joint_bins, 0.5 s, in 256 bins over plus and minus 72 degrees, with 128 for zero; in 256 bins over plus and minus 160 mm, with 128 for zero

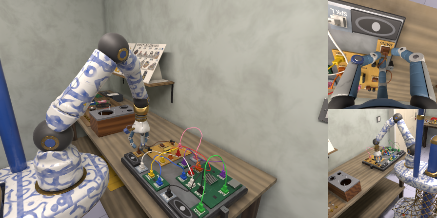R joints 19 32 40 120 -31 41 -30, 432 96 91, -3 0 -100, 32 95 -1, 21, tips 0 -12 146, 27 16 147, -10 6 146. Torso joints 564. Base. Camera 17 -637 588, 57 75 -33, 80 -60 2

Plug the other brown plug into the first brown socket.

137 137 145 127 107 137 67 38 128 128 128 128 128 128 128 128 128 128 128 128 128
